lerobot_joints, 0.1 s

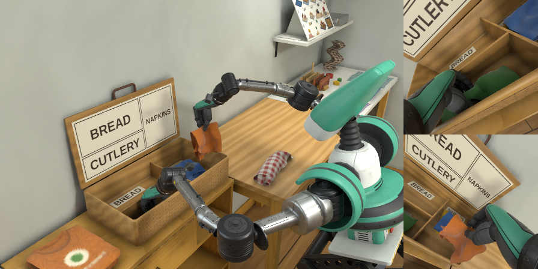R joints 128 4 -85 65 74 -87 61, 627 76 1054, 2 0 -100, 100 0 2, 0, tips 16 38 124, 19 53 126, 2 49 126, -13 47 122, -28 49 109. L joints 96 68 -79 94 72 -61 28, 623 344 828, -6 -1 -100, -100 3 6, 19, tips 15 -29 123, 21 -66 125, 4 -60 124, -13 -64 121, -28 -66 109. Torso joints 135. Base. Camera -155 1133 1712, 53 -71 -46, -80 -60 0
{"right_j1.pos": 128.4, "right_j2.pos": 3.6, "right_j3.pos": -84.8, "right_j4.pos": 64.7, "right_j5.pos": 74.1, "right_j6.pos": -87.2, "right_j7.pos": 61.0, "right_grip.pos": 0, "right_thumb_x.pos": 15.5, "right_thumb_y.pos": 37.9, "right_thumb_z.pos": 124.2, "right_index_x.pos": 19.1, "right_index_y.pos": 53.1, "right_index_z.pos": 125.9, "right_middle_x.pos": 1.8, "right_middle_y.pos": 48.9, "right_middle_z.pos": 126.1, "right_ring_x.pos": -12.6, "right_ring_y.pos": 47.4, "right_ring_z.pos": 121.9, "right_little_x.pos": -27.6, "right_little_y.pos": 48.8, "right_little_z.pos": 109.2, "left_j1.pos": 96.1, "left_j2.pos": 67.9, "left_j3.pos": -79.4, "left_j4.pos": 94.4, "left_j5.pos": 72.0, "left_j6.pos": -61.4, "left_j7.pos": 27.8, "left_grip.pos": 20, "left_thumb_x.pos": 14.9, "left_thumb_y.pos": -29.0, "left_thumb_z.pos": 123.1, "left_index_x.pos": 21.0, "left_index_y.pos": -66.4, "left_index_z.pos": 124.5, "left_middle_x.pos": 4.2, "left_middle_y.pos": -60.1, "left_middle_z.pos": 124.0, "left_ring_x.pos": -12.8, "left_ring_y.pos": -63.8, "left_ring_z.pos": 121.2, "left_little_x.pos": -27.7, "left_little_y.pos": -65.6, "left_little_z.pos": 109.1, "t1.pos": 135.1, "forward.pos": 0.0, "left.pos": 0.0, "turn_left.pos": 0.0}

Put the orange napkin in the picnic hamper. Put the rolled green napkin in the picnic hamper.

{"right_j1.pos": 128.4, "right_j2.pos": 3.6, "right_j3.pos": -84.9, "right_j4.pos": 64.7, "right_j5.pos": 74.1, "right_j6.pos": -87.2, "right_j7.pos": 60.9, "right_grip.pos": 0, "right_thumb_x.pos": 17.6, "right_thumb_y.pos": 62.1, "right_thumb_z.pos": 113.9, "right_index_x.pos": 20.1, "right_index_y.pos": 38.4, "right_index_z.pos": 119.8, "right_middle_x.pos": 4.4, "right_middle_y.pos": 40.1, "right_middle_z.pos": 121.3, "right_ring_x.pos": -12.6, "right_ring_y.pos": 47.7, "right_ring_z.pos": 121.8, "right_little_x.pos": -27.5, "right_little_y.pos": 49.6, "right_little_z.pos": 109.2, "left_j1.pos": 96.1, "left_j2.pos": 68.0, "left_j3.pos": -79.4, "left_j4.pos": 94.5, "left_j5.pos": 71.8, "left_j6.pos": -60.9, "left_j7.pos": 27.6, "left_grip.pos": 16, "left_thumb_x.pos": 15.9, "left_thumb_y.pos": -30.0, "left_thumb_z.pos": 123.1, "left_index_x.pos": 21.0, "left_index_y.pos": -61.6, "left_index_z.pos": 123.7, "left_middle_x.pos": 4.2, "left_middle_y.pos": -59.7, "left_middle_z.pos": 123.9, "left_ring_x.pos": -12.8, "left_ring_y.pos": -58.7, "left_ring_z.pos": 121.3, "left_little_x.pos": -27.7, "left_little_y.pos": -60.6, "left_little_z.pos": 109.1, "t1.pos": 135.2, "forward.pos": -0.2, "left.pos": 0.0, "turn_left.pos": 0.0}
